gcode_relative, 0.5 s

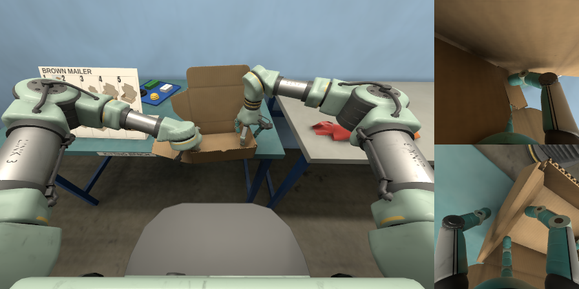R 559 -124 48, 0 0 -100, -10 99 0, 69, tips 0 -39 146, 38 22 147, -39 23 147. L 559 108 23, 66 3 -75, -5 100 0, 0, tips 0 11 132, 3 -4 132, -7 -4 131. Base. Head 0 47. Camera 103 0 487, 68 0 -73, 0 -100 0

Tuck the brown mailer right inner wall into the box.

T1 G91 G1 X0.3 Y-4.5 Z-3.2 A0.0 B0.0 C0.0 S45.7
T1 M100 (thumb) 0.0 9.4 -0.1
T1 M100 (index) -4.6 -2.2 -0.7
T1 M100 (middle) 5.6 -1.2 -1.3
T2 G91 G1 X0.0 Y0.0 Z0.0 A0.0 B0.0 C0.0 S14.0
